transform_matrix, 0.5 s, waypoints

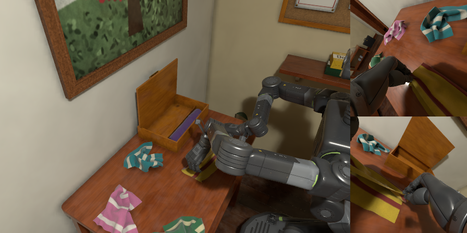R 474 -47 77, 28 2 -96, 95 -17 27, 0, tips 15 43 124, 25 50 126, 3 48 126, -12 47 121, -28 49 109. L 522 160 72, -10 -12 -99, -52 -84 15, 0, tips 15 -46 125, 20 -57 127, 3 -48 126, -12 -47 122, -28 -49 109. Camera 237 894 982, 37 -69 -62, -88 -47 0
right matrix: 0.157 0.948 0.276 0.474 0.986 -0.168 0.018 -0.047 0.063 0.269 -0.961 0.077; gripper: 0.000; thumb: 0.015 0.043 0.124; index: 0.025 0.050 0.126; middle: 0.003 0.048 0.126; ring: -0.012 0.047 0.121; little: -0.028 0.049 0.109
left matrix: 0.849 -0.519 -0.099 0.522 -0.528 -0.841 -0.118 0.160 -0.022 0.153 -0.988 0.072; gripper: 0.000; thumb: 0.015 -0.046 0.125; index: 0.020 -0.057 0.127; middle: 0.003 -0.048 0.126; ring: -0.012 -0.047 0.122; little: -0.028 -0.049 0.109

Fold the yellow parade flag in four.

right matrix: 0.213 0.921 0.325 0.449 0.977 -0.208 -0.050 -0.039 0.021 0.328 -0.944 0.046; thumb: 0.017 0.065 0.115; index: 0.020 0.036 0.120; middle: 0.005 0.041 0.123
left matrix: 0.872 -0.481 -0.091 0.504 -0.490 -0.858 -0.156 0.166 -0.003 0.181 -0.983 0.044; thumb: 0.017 -0.070 0.115; index: 0.019 -0.039 0.120; middle: 0.004 -0.041 0.122
